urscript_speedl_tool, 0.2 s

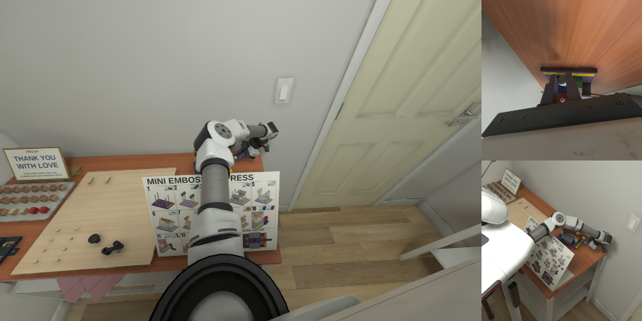R -17 604 607, -65 76 1, 29 26 -92, 17. Base. Head -15 46. Camera 654, 0 72 69, 100 0 0

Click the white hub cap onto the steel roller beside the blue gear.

speedl(in_tool([-0.025, 0.007, 0.025, 0.00, 0.00, 0.00]), a=5)
rq_move(239)
set_base([0.000, 0.000, 0.00])
set_head([0.00, 0.00])
